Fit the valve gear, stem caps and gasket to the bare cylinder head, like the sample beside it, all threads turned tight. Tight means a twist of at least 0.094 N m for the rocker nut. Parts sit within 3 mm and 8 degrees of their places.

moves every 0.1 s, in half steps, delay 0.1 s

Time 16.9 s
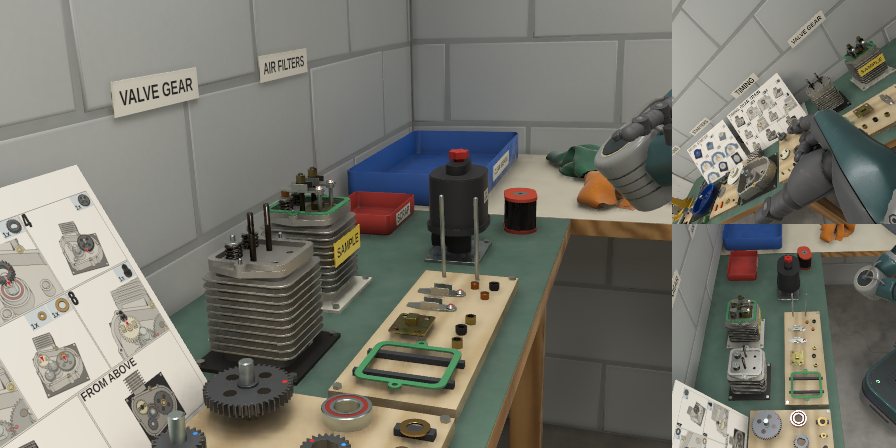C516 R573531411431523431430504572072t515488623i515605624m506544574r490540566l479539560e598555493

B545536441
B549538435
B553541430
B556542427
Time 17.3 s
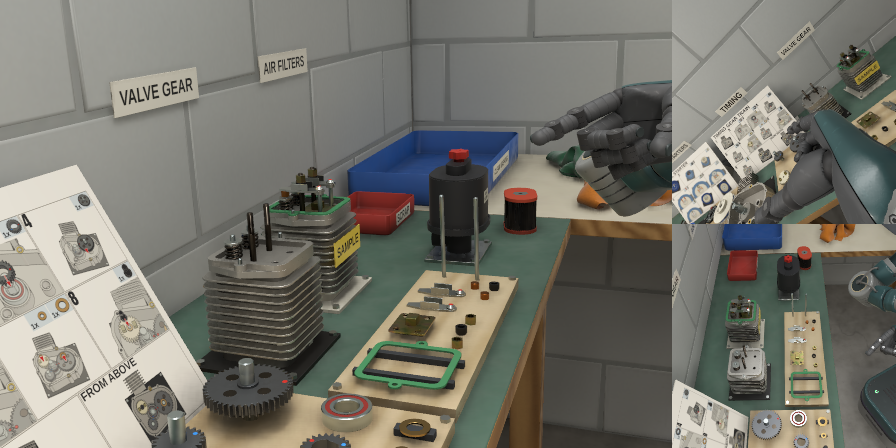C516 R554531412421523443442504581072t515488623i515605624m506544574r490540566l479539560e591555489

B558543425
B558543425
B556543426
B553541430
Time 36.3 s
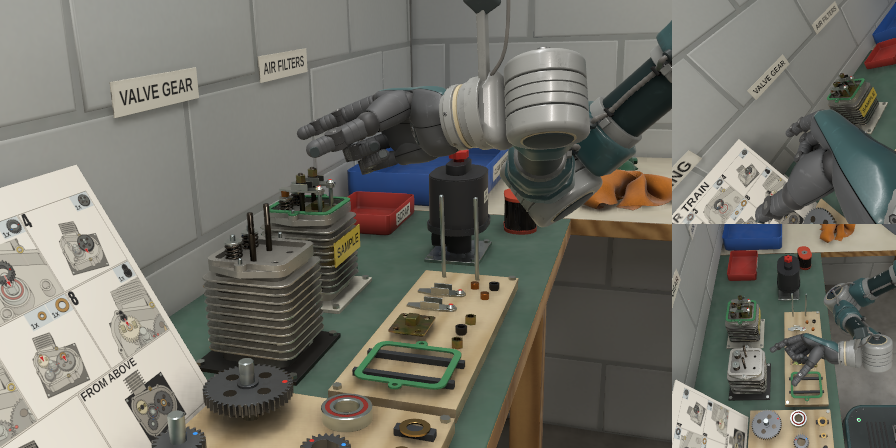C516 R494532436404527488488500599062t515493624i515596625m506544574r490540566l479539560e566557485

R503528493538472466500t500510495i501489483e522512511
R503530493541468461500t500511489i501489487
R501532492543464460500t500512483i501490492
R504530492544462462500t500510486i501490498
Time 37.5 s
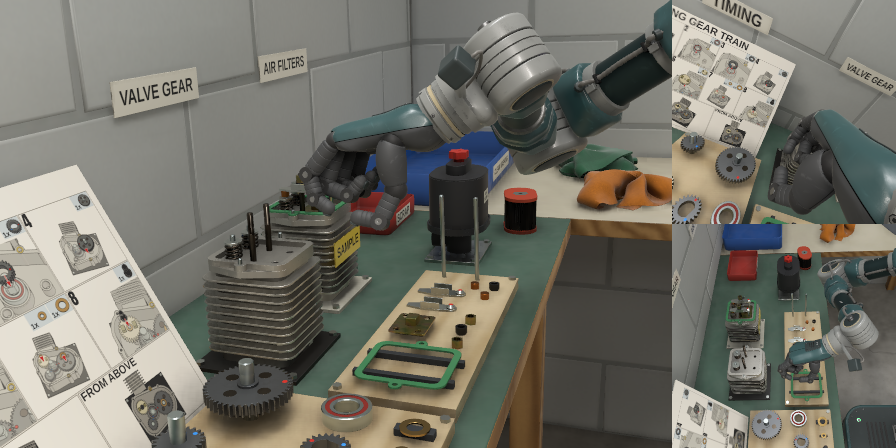C516 R499553434464592488415472544009t518530606i518563608m506544574r490540566l479539560e566542502

R519532499529446468500t500503500m500500501r500500501l500500501
R520534498525446470500t500503499i499499500m500499500r500501500l501500500
R522536500522444472500t500501501i500502501m499500500r500500501l501500500
R522538500521442473500t500500501m500501500
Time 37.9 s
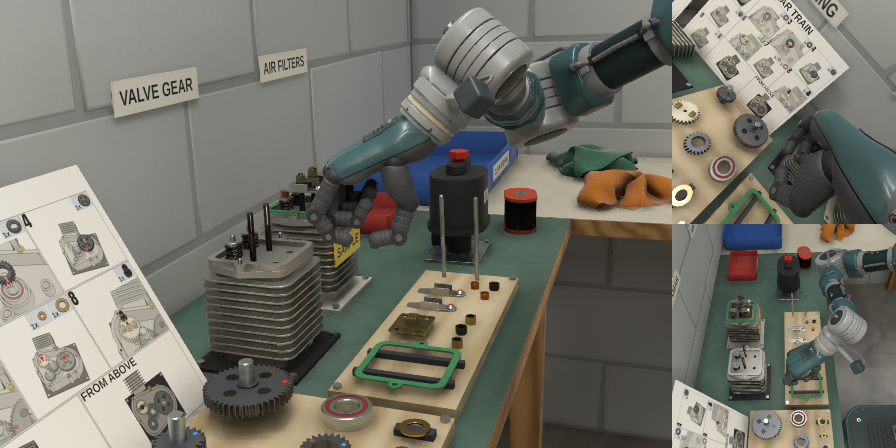C516 R504561434491600503400491499006t517531606i518561607m506543574r490540566l479539559e565535507

R523542501517440476500m500501500e509474523
R526546502512438479500e513478522
R524550503507438483500
R524552503502440486500
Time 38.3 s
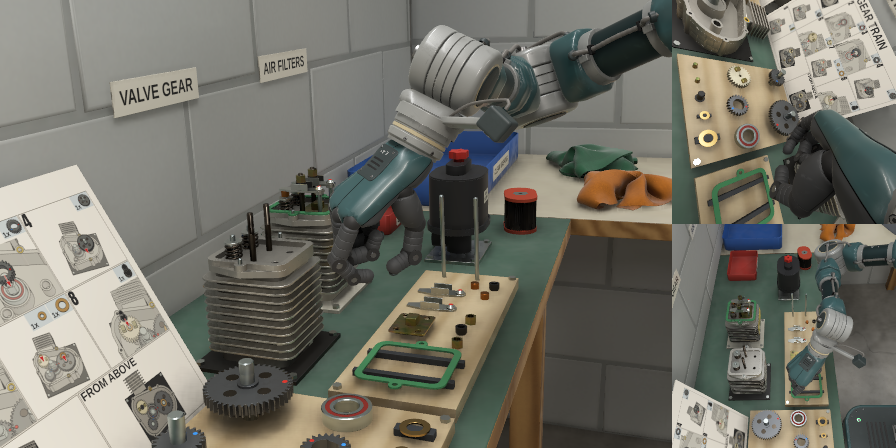C516 R508569435504599515408509463007t517532606i518562608m506544574r490540566l479539559e567530511

R521554502498446490500
R518554502495452493500
R516550501494460499500
R513546501494466502500
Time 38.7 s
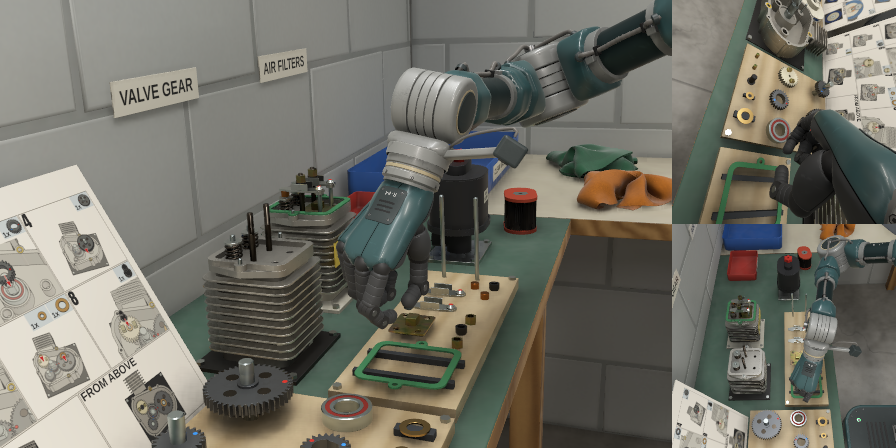C516 R513580437507598518431518430007t517532606i518562608m506544574r490540566l479539559e571531514

R511540502494474502500
R508534501494480502500
R506524501497486502500
R504518499497490502500
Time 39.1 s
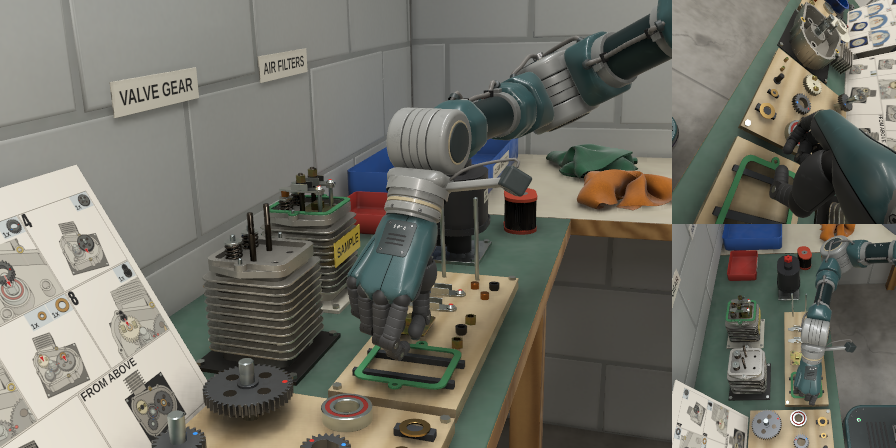C516 R515589437503599515449514415007t517532606i518562608m506544574r490540566l479539559e575533515

hold
hold
R500500497
hold
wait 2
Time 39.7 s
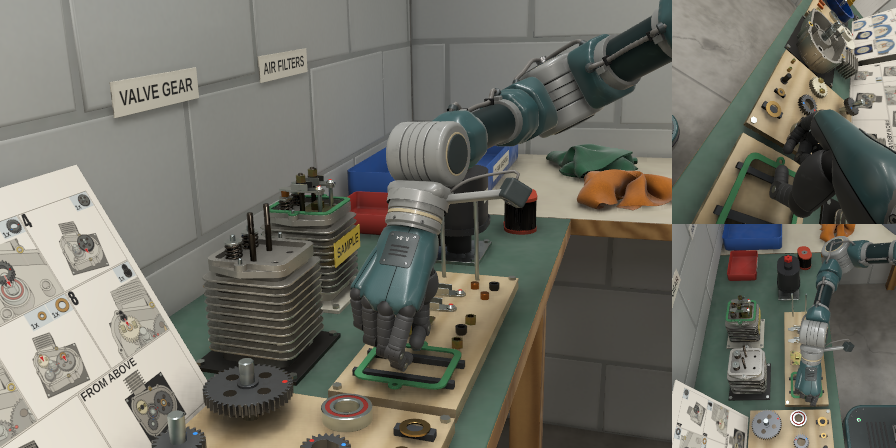C516 R515592437501599513454512412007t517532606i518562608m506544574r490540566l479539559e576534515

hold
R502498496
R504498495
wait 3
R499516498
R499532498
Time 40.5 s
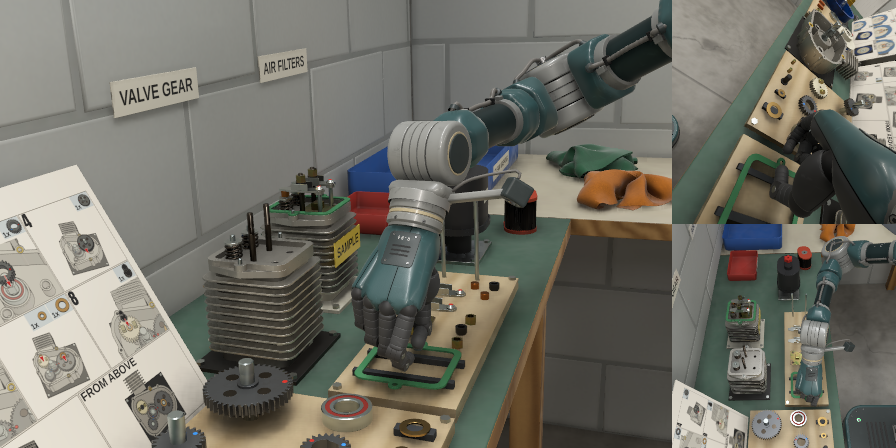C516 R516592437501599513454512412007t517532606i518562608m506544574r490540566l479539559e576534515

R499540498501498502500
R499536498
R499528498
R500520497
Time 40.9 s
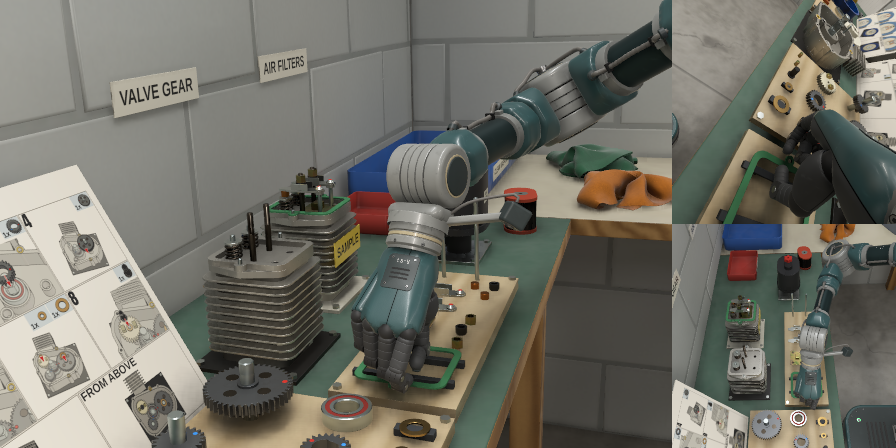C516 R515598437500599513455512412007t517532606i518562608m506544574r490540566l479539559e577537514

hold
hold
R502502499
hold
hold
R503500500
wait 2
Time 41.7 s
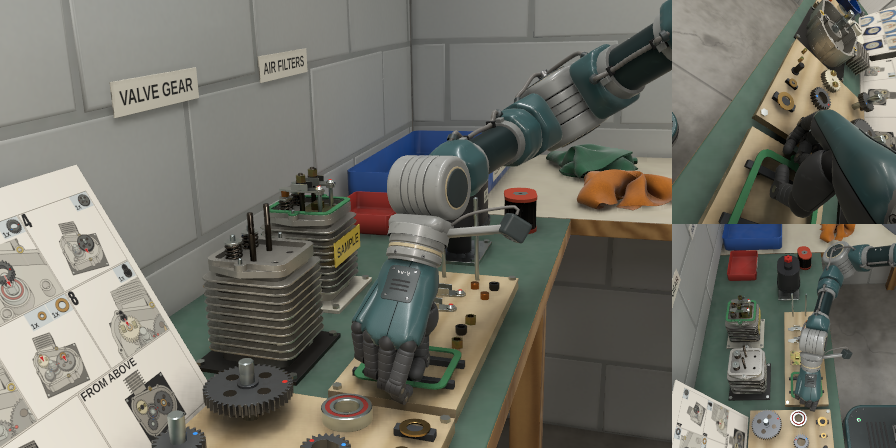C516 R515601437500599513455512412006t517532606i518562608m506544574r490540566l479539559e577538513

R503500498
Rt501498501
hold
Rt501501501i500497500
Rt500504501i500495500
Ri500495500
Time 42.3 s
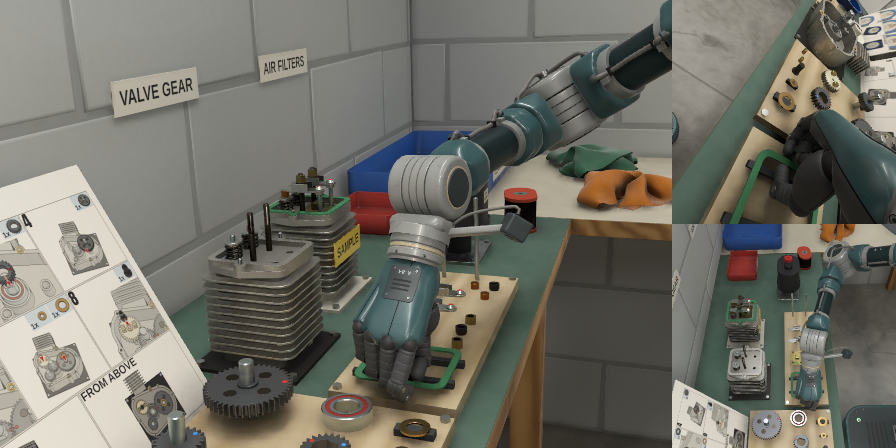C516 R515601437500599513455512412006t518532606i518562608m506544574r490540566l479539559e577538513

Rt500503500i501495500
Rt500502500i501495500
Ri501495500
Rt500499499i500499498r500500499
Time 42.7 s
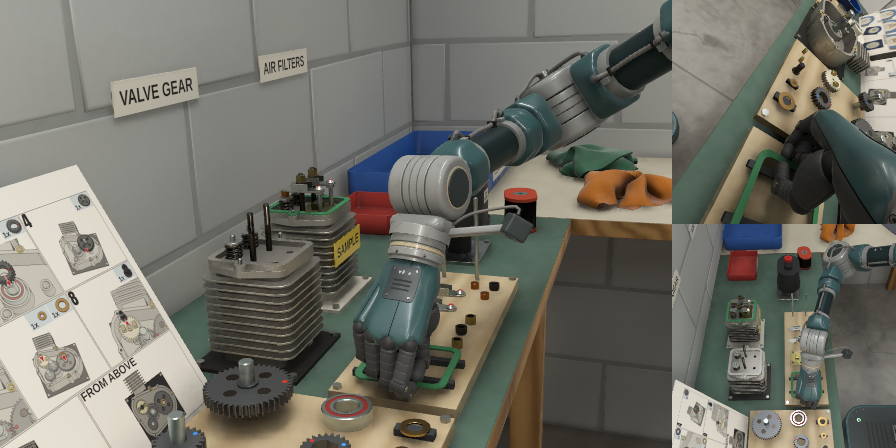C516 R515601437500599513455512412000t518536606i519556609m506544574r490540566l479539559e577538513

Rt500501498i500497497m500500497r500500497l500500498
hold
Rt500504499i500496499m500500497r500500497l501500497
Rm500500497r500500497
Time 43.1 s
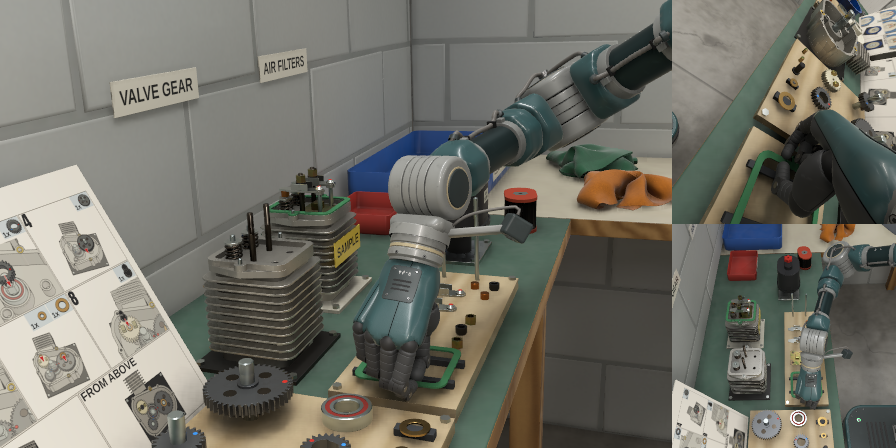C516 R515602437500599513455512412000t518536605i519554607m506544571r490540564l479539557e577538513

Rm500500497r500500497l501500498
Rt501503499m500500497r500500497l500500498
R500498497502500499500m500500497r500500497l500500498
R500490497511500495500m500500497r500501498l500501498
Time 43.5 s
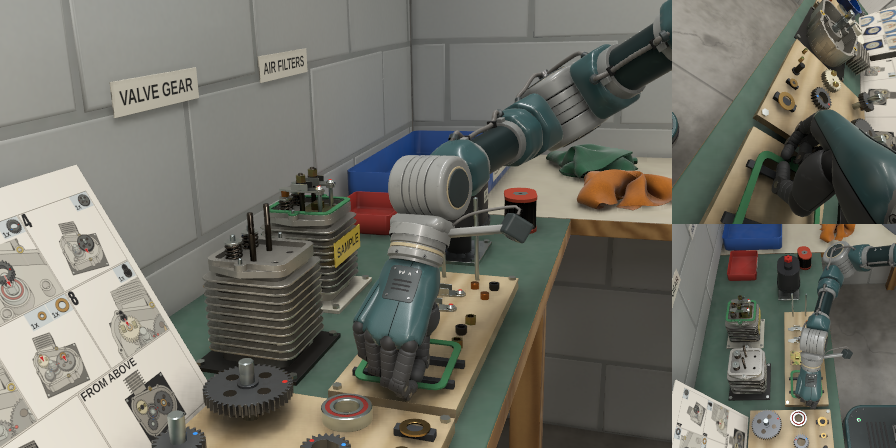C516 R515602437500599513455512412000t517536606i519554608m506544568r490540560l479539555e577538513

R500484497523500491500
R499478496531500488500
R499474496534500486500t500504498i500497499m500500499r499501499l500501499e436470471
R498468497534500486500
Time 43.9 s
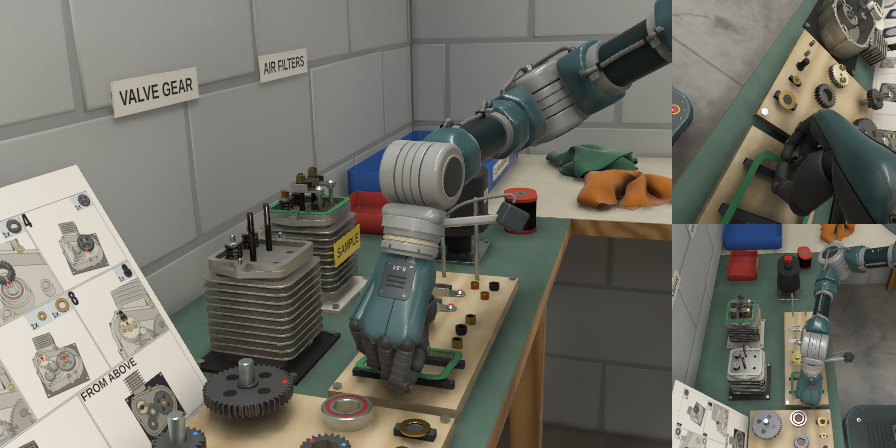C516 R515598438507595529456529415000t518536606i519553607m506544565r491540559l479540553e571536510

R493462500532500487500
R481446508523500491500r500501499
R469428515
R459412521
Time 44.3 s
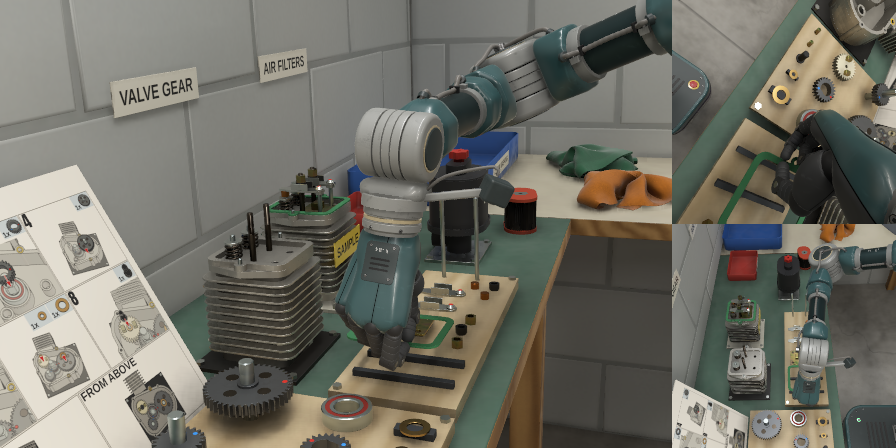C516 R513588440514587547459548423000t518536607i519553607m506544565r490542558l479541552e559529505

R453404523
R450400526502500499500
R447400525
R442406528
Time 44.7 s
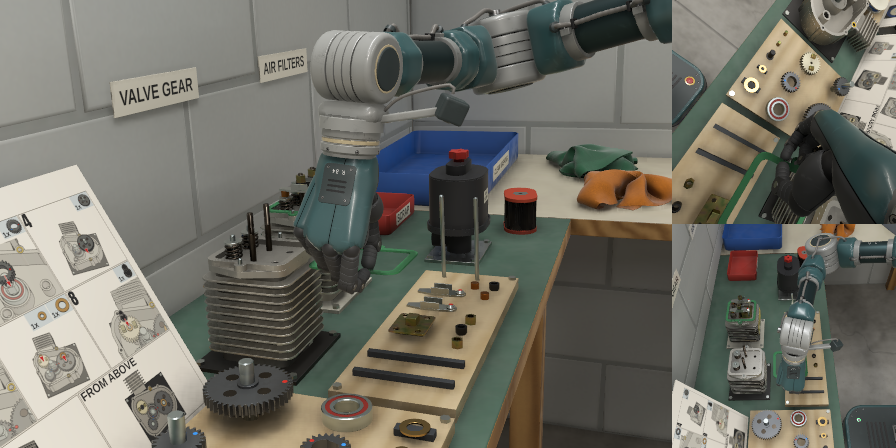C516 R503568445514587547459548423000t517536607i519553607m506544565r490542557l479541552e555519505

R437416532
R429442538e477456484
R423468539
R421494541
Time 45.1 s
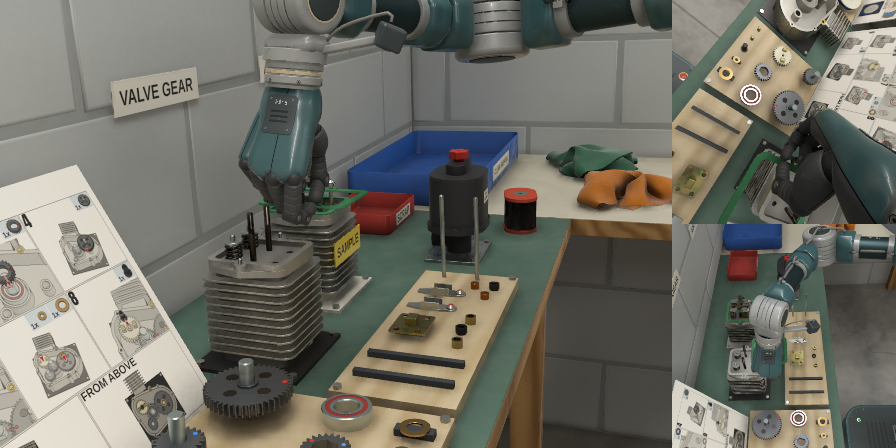C516 R489554453515587547459549423000t517536607i519553607m506544565r490542557l479541552e550509503

R428512536
R442530528
R460544520
R480548509t501505497i500498500r500501500
